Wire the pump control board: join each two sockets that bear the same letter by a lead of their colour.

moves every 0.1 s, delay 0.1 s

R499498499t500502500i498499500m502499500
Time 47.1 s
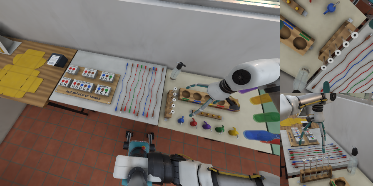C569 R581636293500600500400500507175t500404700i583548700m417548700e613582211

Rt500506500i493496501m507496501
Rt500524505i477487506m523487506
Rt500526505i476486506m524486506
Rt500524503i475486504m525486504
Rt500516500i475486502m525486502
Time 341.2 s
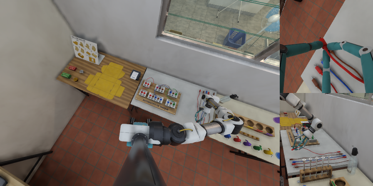C568 R656778280474574437528568568006t500486700i506504699m494504699e641663264

R512439531505500498500
R511437534506500497500
R508439539507500497500e501487501
R504444546507500497500e499488511
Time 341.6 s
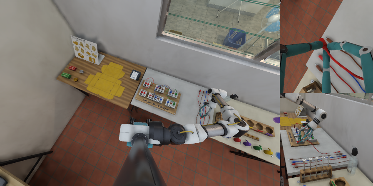C568 R660759291477578442530563572006t500486700i506504699m494503699e642658260

R498452553507499497500
R492460558507499496500
R485471563508500496500
R480480565508500496500
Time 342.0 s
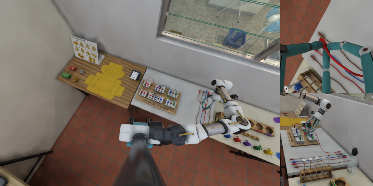C568 R660745310480583449531555577006t500486700i506504699m494503699e641655263

R476488566508500497500e490496544
R474493566508500497500e487496547
R473496567508500496500e485497547
R473497566509500496500e483498547
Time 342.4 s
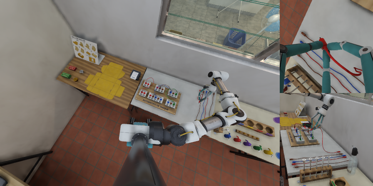C568 R653742332483588456533547582006t500486700i506504699m494503699e638653276

R472498566509500496500
R472497566509500496500
R470497565509500496500
R468497563509500496500
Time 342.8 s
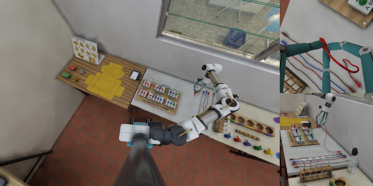C568 R645742355487593465535538586006t500486700i506504699m494503699e633652290

R463498561509500497500
R458497557509499497500e475500539
R451497552508499496500
R445497547508500496500
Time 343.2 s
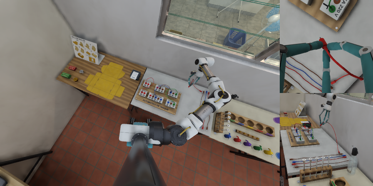C568 R633742375491596473536528589006t500486700i506504699m494503699e625652303

R439497541509500496500
R436497535509500496500
R433498530509500497500
R431498527509500497500e485498517
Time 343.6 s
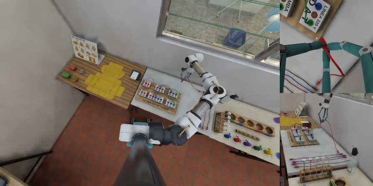C568 R615742389495598482537518591006t500486700i506504699m494503699e620651310

R430498525508500497500e483496517
R430497525508500497500e480496520
R430498524508500497500e478498521
R430498525509500497500
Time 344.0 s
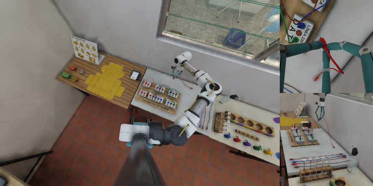C568 R592742399499600491537508592006t500486700i506504699m494503699e615650316

R430498525509499497500
R430498524509499497500
R430499524509500497500e466501526
R429499524508500497500
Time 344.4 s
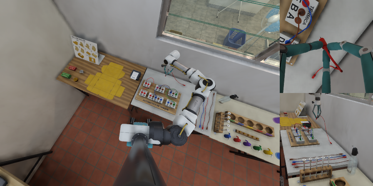C569 R570742408503600501537498593006t500486700i506504699m494503699e606650323

R429498525508500496500
R430498523508500496500
R428498517509500497500
R428498508509500497500e461501519
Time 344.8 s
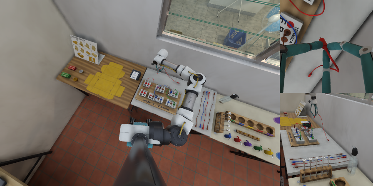C569 R548741416507599510537488592006t500486700i506504699m494503699e593648332

R430498491509499497500
R435498474509499496500
R445498455509500497500
R456498442508500497500e504494498
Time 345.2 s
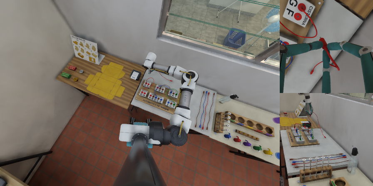C569 R527742414511597520535478591006t500486700i506504699m494503699e583649337

R466498433508500497500
R472498429508500497500
R475498428508500497500
R475498428507500497500e497499501
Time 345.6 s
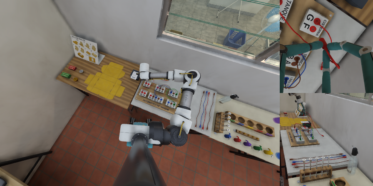C569 R516741394515595529534468588006t500486700i506504699m494503699e585646336

R475501428506500497500e490502504
R475507430505500497500e484506507
R477521436e481518508
R481535446e479529508
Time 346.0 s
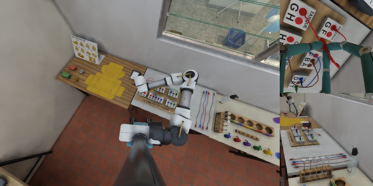C568 R508743371518592536533460585006t500486700i506504699m494503699e583647337

R487550462e484539505
R493561478e487545502
R502564493e495543498
R510561503e503537495
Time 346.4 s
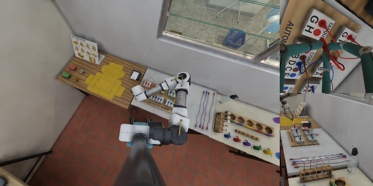C568 R505760359518591536533459585006t500486700i506504699m494503699e577658340

R519545511
R524527516
R520512513
hold
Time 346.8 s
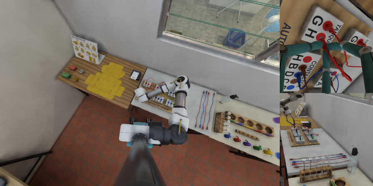C568 R511774363518591536533460585006t500486700i506504699m494503699e579667338

hold
hold
hold
hold
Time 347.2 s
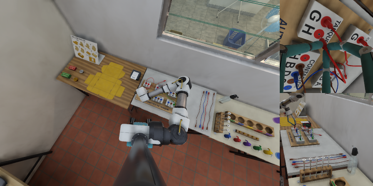C568 R512775364518591536533460585006t500486700i506504699m494503699e581668337

hold
hold
R499499500
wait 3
R499500499499500500500
R498502500
